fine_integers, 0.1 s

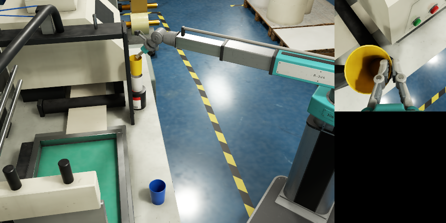R 246 -1021 1188, 14 -65 -75, -98 -19 -1, 4. Camera 1464 65 2117, -63 -46 -63, -59 81 0
24617,-102088,118787,19878,-16499,7685,405

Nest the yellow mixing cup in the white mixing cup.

24613,-102089,118082,19870,-16493,7702,0
